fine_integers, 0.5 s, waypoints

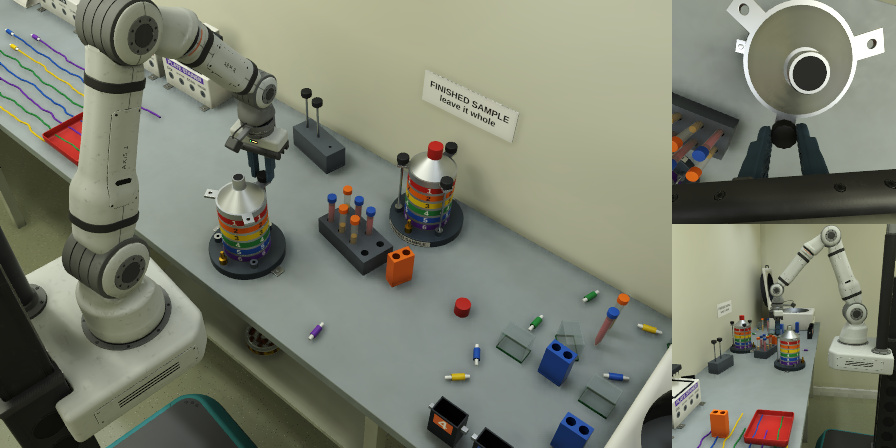R 457 92 194, 0 1 -100, -42 91 1, 25. Base. Camera -170 -842 1203, 46 51 -72, 75 -67 0
45716,9175,19428,-6798,30624,107,2493,0,0,0

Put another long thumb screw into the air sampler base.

45734,9184,19735,-6713,30643,108,4044,8,0,1
